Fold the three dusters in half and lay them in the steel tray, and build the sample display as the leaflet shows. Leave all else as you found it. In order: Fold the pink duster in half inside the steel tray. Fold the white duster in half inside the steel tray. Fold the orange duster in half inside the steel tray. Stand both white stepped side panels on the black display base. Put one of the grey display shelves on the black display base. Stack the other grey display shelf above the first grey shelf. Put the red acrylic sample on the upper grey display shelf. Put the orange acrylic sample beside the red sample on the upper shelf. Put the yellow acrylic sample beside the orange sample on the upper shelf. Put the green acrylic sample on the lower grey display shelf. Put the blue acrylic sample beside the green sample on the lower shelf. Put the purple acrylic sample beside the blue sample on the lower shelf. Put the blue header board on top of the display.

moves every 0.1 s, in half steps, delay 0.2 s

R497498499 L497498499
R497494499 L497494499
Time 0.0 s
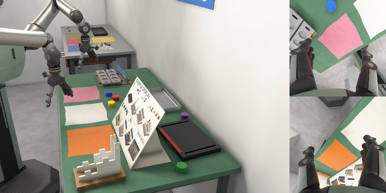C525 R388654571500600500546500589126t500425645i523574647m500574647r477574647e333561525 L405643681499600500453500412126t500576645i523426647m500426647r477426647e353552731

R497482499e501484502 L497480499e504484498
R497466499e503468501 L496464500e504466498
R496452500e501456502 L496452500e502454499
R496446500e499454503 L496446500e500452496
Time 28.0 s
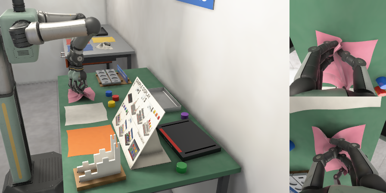C525 R396684662500600500404500471000t500501642i523491641m500517647r477494642e429569612 L379694693500600500596500529004t500508644i523492646m500486646r477492646e381585757

Lt500484492i500508497m500509497r500508497
Lt500482490i500510496m500511496r500510496
Lm500512496
hold
hold
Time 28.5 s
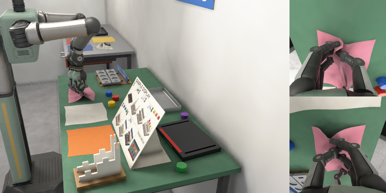C525 R396684662500600500404500471000t500501642i523491641m500517647r477494642e429569612 L379694693500600500596500529000t500503642i523499643m500486646r477500643e381585757

Lt500486492
L500500500
L500496500
R499496498 L501490502t500486492
R497492499 L502484504i500502500m500515495r500502499
R497492499 L504476505t500487492
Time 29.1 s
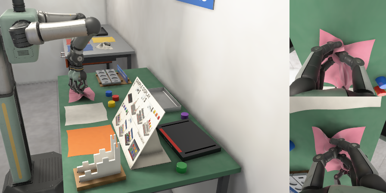C525 R396684662500600500404500471000t500501642i523491641m500517647r477494642e429569612 L379694694500600500596500529000t500501641i523501642m500485647r477502642e381585757

R497492499 L507472506
R497490499 L507468506r500502500
R497488499 L507466506i500501500m500517494
R499484498 L505464506t500488493
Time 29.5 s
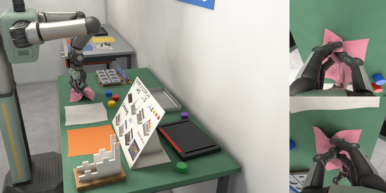C525 R396682662500600500404500471000t500501642i523491641m500517647r477494642e429568612 L381689695500600500596500529000t500499640i523503642m500484647r477503642e380582758

R499476498 L504460505r500502499
R497468499 L503456503i500501500r500503499
R497460499 L502452504
R499454498e494460492 L500446504m500518494e489456509
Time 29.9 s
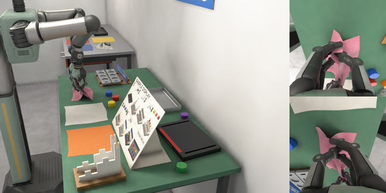C525 R396679662500600500404500471000t500501642i523491641m500517647r477494642e429565611 L382681696500600500596500529000t500498640i523503642m500483648r477503643e379576761

R499452498 L500446504t500488493
R499448498 L500444504
R499448498 L500444504i500501500r500504498
R499448498 L499444503m500519493
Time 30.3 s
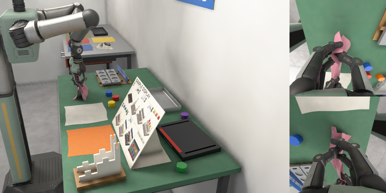C525 R396670662500600501404500471000t500501642i523491641m500517647r477494642e428557609 L383670697500600500596500529000t500498640i523504642m500483648r477502643e377567762

R497448499r500499500 L501444502t500488493e482454508
R500452500 L501446502e480440500
R500456500t500512493 L499452503e479442498
R497466499m500483494 L498462501e484462503
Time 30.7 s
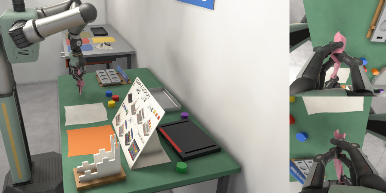C525 R396658662500600501404500471000t500504640i523491641m500518647r477494641e426550605 L383659698500600500596500529000t500498640i523505642m500483648r477504643e373558764

R497478499t500511493 L498476501i500501500e489482505
R500486500t500511493i500499500 L500486500
Rm500482494 L500492500r500503499
Rr500499500
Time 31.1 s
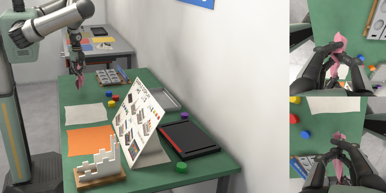C525 R396652662500600501404500471000t500505640i523491641m500518648r477493641e424545603 L383651699500600500596500529000t500497640i523505642m500483648r477504643e370549764

hold
Lt500488492
Rt500511493
hold
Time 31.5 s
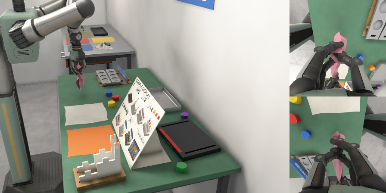C525 R396650662500600500404500471000t500506640i523490641m500519648r477493641e424544603 L384650699500600500596500529000t500497640i523506642m500483648r477504643e369548764

hold
hold
hold
Ri500499500
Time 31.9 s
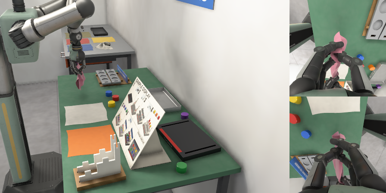C525 R396650662500600500404500471000t500506640i523490641m500519648r477492641e424544603 L384650699500600500596500529000t500497640i523506642m500483648r477504643e369548764

hold
hold
hold
hold
Rm500481494
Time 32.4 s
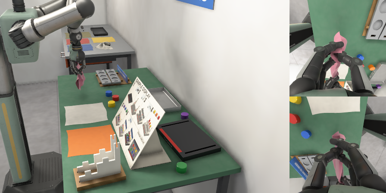C525 R396650662500600500404500471000t500506640i523489641m500519648r477492641e424544603 L384650699500600500596500529000t500497640i523506642m500483648r477504643e369548764

hold
Rt500511493
Rr500499500
Rm500480493
hold
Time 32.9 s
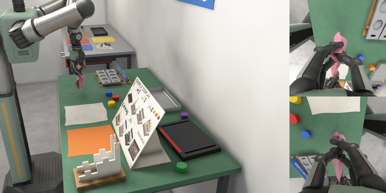C525 R396650662500600500404500471000t500506640i523489641m500519648r477492641e424544603 L384650699500600500596500529000t500497640i523506642m500483648r477504643e369548764

Rt500512493
Rt500512492
hold
hold
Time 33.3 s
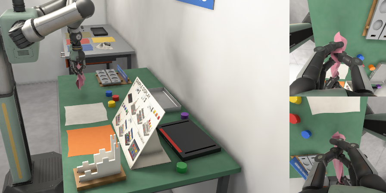C525 R396650662500600500404500471000t500506640i523489641m500519648r477491641e424544603 L384650699500600500596500529000t500497640i523506642m500483648r477504643e369548764

hold
hold
hold
Rt500510493
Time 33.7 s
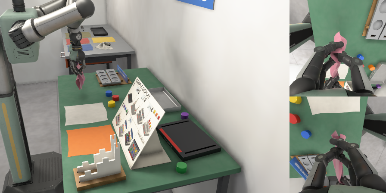C525 R396650662500600500404500471000t500508639i523489641m500519649r477491641e424544603 L384650699500600500596500529000t500497640i523506642m500483648r477504643e369548764

hold
Rt500511493r500499500
hold
hold
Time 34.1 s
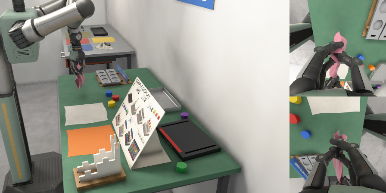C525 R396650662500600500404500471000t500507640i523489641m500520649r477491641e424544603 L384650699500600500596500529000t500497640i523506642m500483648r477504643e369548764

Rm500478492
hold
hold
hold
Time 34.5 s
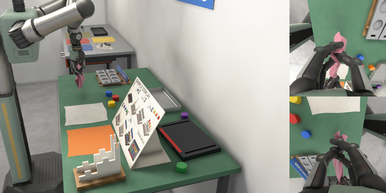C525 R396650662500600500404500471000t500508640i523489641m500520649r477490641e424544603 L384650699500600500596500529000t500497640i523506642m500483648r477504643e369548764

hold
hold
hold
B501499500
B505493500
